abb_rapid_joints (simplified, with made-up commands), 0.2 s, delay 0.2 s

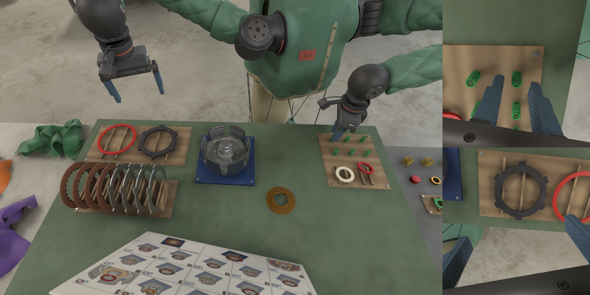R joints 54 130 -41 124 119 -93 5, 326 -666 231, 0 0 -100, 0 -100 0, 110. L joints 115 20 -104 128 -74 72 -19, 485 -86 46, 0 0 -100, -86 51 0, 30. Torso joints 476. Camera 839 -536 629, -56 10 -82, 24 97 -5
T_ROB_R: MoveAbsJ [53.6,130.0,-40.6,124.3,119.5,-92.5,5.0], v10, fine, tool0;
T_ROB_R: g_MoveTo 110.0;
T_ROB_L: MoveAbsJ [115.5,20.0,-104.1,127.6,-73.7,71.7,-18.6], v10, fine, tool0;
T_ROB_L: g_MoveTo 29.6;
Set_torso [476.3];

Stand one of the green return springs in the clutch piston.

T_ROB_L: MoveAbsJ [114.5,19.6,-104.9,127.8,-75.2,71.1,-17.9], v20, fine, tool0;
